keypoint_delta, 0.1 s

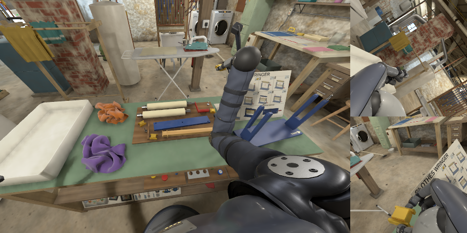R 227 241 560, -38 61 69, 88 1 47, 14, tips 16 27 124, 16 68 125, 7 45 63, -10 43 56, -22 42 51. L -464 292 101, 36 -17 92, 93 3 -36, 96, tips 15 12 123, 21 -106 124, 4 -106 125, -13 -107 122, -28 -104 102. Base. Head -26 46. Camera 583, 0 72 70, 100 0 0

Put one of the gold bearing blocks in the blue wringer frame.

R500499499512501507487500494t503519494i503481494m500500500r500500499l501500500 L500500500 B500500432
